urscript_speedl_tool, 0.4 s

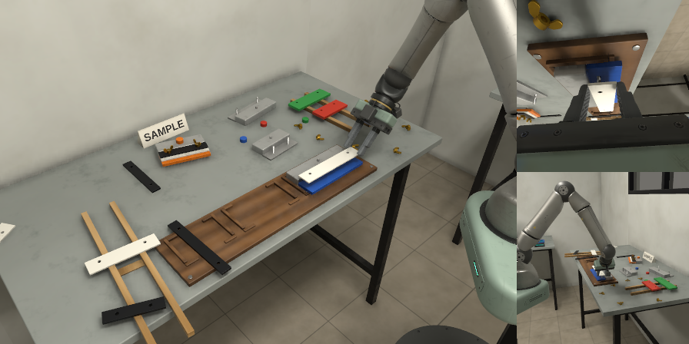R 263 705 1028, -50 76 -42, 64 0 -77, 37. Camera 768, 0 61 79, 100 0 0

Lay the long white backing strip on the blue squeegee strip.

speedl(in_tool([0.014, 0.001, 0.018, 0.00, 0.00, 0.00]), a=5)
rq_move(193)
